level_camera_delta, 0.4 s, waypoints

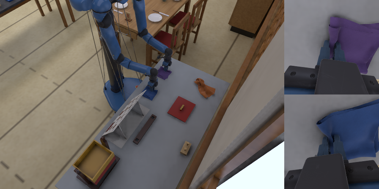R 90 1518 1131, -2 100 -5, -59 -5 -81, 14. L 233 1518 1379, -2 100 -4, -55 -4 -83, 13. Base. Camera 1531, 0 82 58, 100 0 0

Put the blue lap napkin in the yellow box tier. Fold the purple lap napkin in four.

R497503495501500500493 L497503496500500501493 B500500500
